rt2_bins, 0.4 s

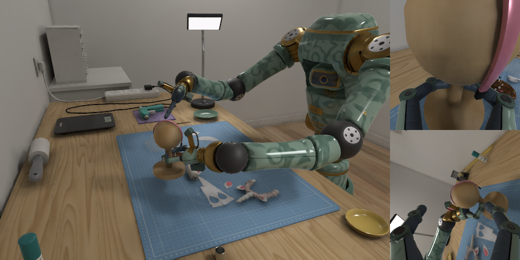R 571 2 946, 50 86 -13, 34 -33 -88, 70, tips 0 -40 97, 0 40 96. L 612 85 851, 63 -75 -21, -77 -64 -1, 11, tips 0 12 85, 0 -9 85. Camera 750 656 1160, -32 -86 -39, -94 35 0

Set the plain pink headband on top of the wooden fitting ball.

0 128 128 128 128 128 128 40 128 128 128 128 128 128 129 145 125 128 129 153 255 128 128 128 128 128 128
